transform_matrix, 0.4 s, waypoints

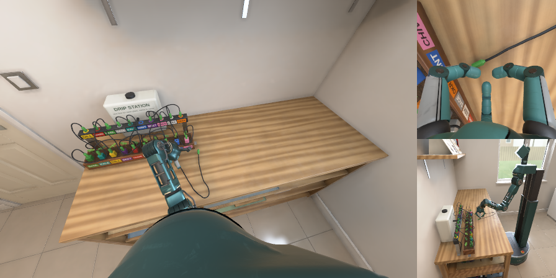R 529 68 38, 5 -1 -100, -78 62 -4, 24, tips 0 -21 136, 18 10 136, -18 10 136. Base. Camera 105 -18 710, 62 -15 -77, -24 -97 0
matrix: -0.621 -0.782 0.049 0.529 -0.783 0.621 -0.006 0.068 -0.026 -0.043 -0.999 0.038; gripper: 0.024; thumb: 0.000 -0.021 0.136; index: 0.018 0.010 0.136; middle: -0.018 0.010 0.136
base: 0.000 0.000 0.000

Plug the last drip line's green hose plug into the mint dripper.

matrix: -0.643 -0.766 -0.001 0.545 -0.766 0.643 -0.004 0.068 0.004 -0.002 -1.000 0.037; thumb: 0.000 -0.020 0.137; index: 0.017 0.010 0.136; middle: -0.017 0.010 0.137
